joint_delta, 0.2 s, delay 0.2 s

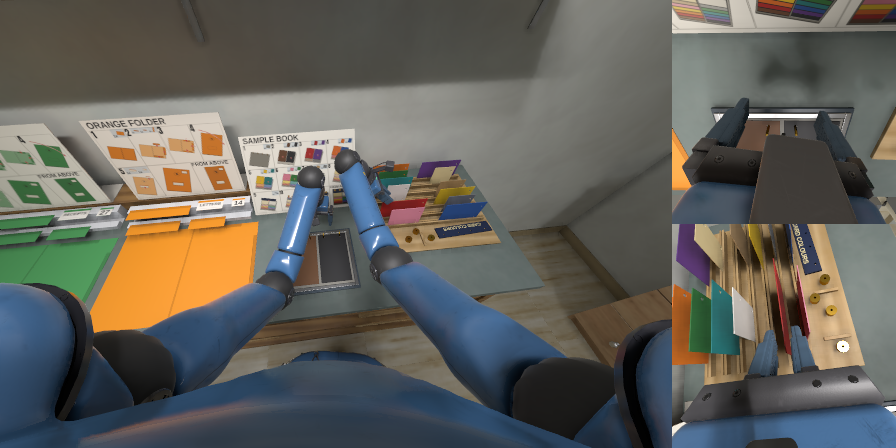R joints -21 44 65 -45 -111 -94, 654 -147 141, 11 -66 -74, -99 -17 0, 22. L joints -13 29 87 -2 -112 11, 596 105 63, 8 2 -100, -1 -100 -2, 94. Torso joints 655. Base. Camera 104 4 731, 58 3 -81, 6 -100 0

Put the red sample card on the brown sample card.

R500494494506512509500 L500500499500500500500 B500500500
